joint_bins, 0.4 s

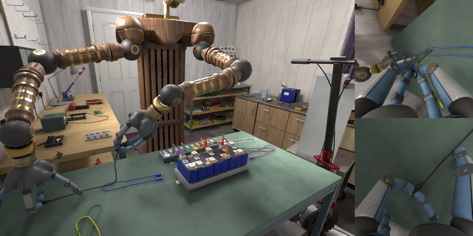R joints 73 84 -118 78 89 -61 0, 613 -662 23, 0 0 -100, 99 11 0, 6, tips 0 -12 162, 129 0 171, 0 13 162, -129 0 171. L joints 3 77 -97 81 107 -43 4, 585 -363 199, -20 -68 -71, -54 68 -50, 7, tips 0 11 179, 13 -2 180, -1 -16 181, -13 1 180. Torso joints 440. Base. Camera 1236 -364 529, -89 32 -33, 34 94 1

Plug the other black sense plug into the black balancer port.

136 141 138 168 141 118 148 0 128 128 128 124 128 130 128 128 128 133 128 130 136 139 123 141 127 127 155 0 128 128 128 128 128 128 128 128 128 128 128 128 128 128 128 128
